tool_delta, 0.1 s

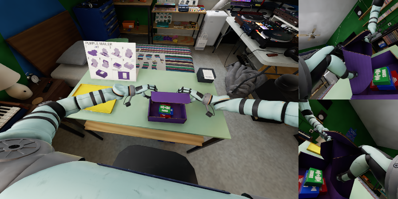R 187 480 350, -69 69 23, -53 -69 49, 64, tips 13 0 104, 18 77 105, 4 77 105. L 19 479 373, 70 71 3, -67 68 -31, 41, tips 12 -11 105, 18 -65 105, 3 -63 105. Base. Head 10 52. Camera 639, -1 82 57, 100 1 0

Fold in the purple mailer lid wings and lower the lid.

R509485510492491486498t500501500i500500500m500500500 L511511509507488513497t500497500i500501500m500500500 B500500500
